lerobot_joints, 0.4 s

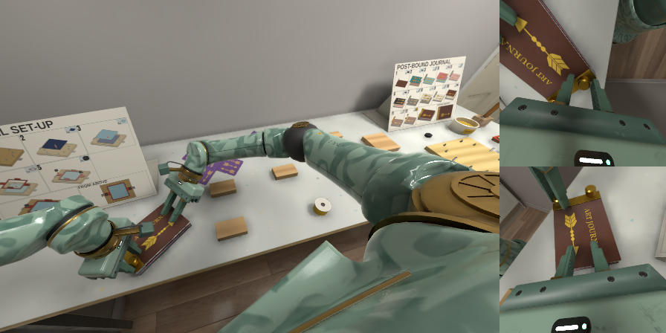R joints 73 23 -90 71 -72 65 -100, 479 6 42, -24 74 -63, 95 31 0, 30. L joints 99 30 -117 112 -121 78 -60, 403 123 48, 1 1 -100, -85 53 -1, 32. Torso joints 352. Base. Head -34 47. Camera 125 -45 538, 56 -38 -73, -57 -83 0
{"right_j1.pos": 72.5, "right_j2.pos": 23.5, "right_j3.pos": -90.4, "right_j4.pos": 70.7, "right_j5.pos": -71.9, "right_j6.pos": 64.6, "right_j7.pos": -100.5, "right_grip.pos": 27, "left_j1.pos": 98.6, "left_j2.pos": 30.1, "left_j3.pos": -117.0, "left_j4.pos": 112.1, "left_j5.pos": -121.1, "left_j6.pos": 77.7, "left_j7.pos": -60.3, "left_grip.pos": 29, "t1.pos": 351.6, "forward.pos": 0.0, "left.pos": 0.0, "turn_left.pos": 0.0, "pan.pos": -34.4, "tilt.pos": 47.2}

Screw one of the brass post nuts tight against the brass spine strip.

{"right_j1.pos": 72.1, "right_j2.pos": 22.9, "right_j3.pos": -91.2, "right_j4.pos": 69.8, "right_j5.pos": -72.7, "right_j6.pos": 64.2, "right_j7.pos": -100.3, "right_grip.pos": 27, "left_j1.pos": 91.9, "left_j2.pos": 32.6, "left_j3.pos": -108.8, "left_j4.pos": 111.9, "left_j5.pos": -127.4, "left_j6.pos": 85.9, "left_j7.pos": -9.9, "left_grip.pos": 29, "t1.pos": 350.9, "forward.pos": 0.2, "left.pos": 0.1, "turn_left.pos": 0.0, "pan.pos": -34.4, "tilt.pos": 47.2}
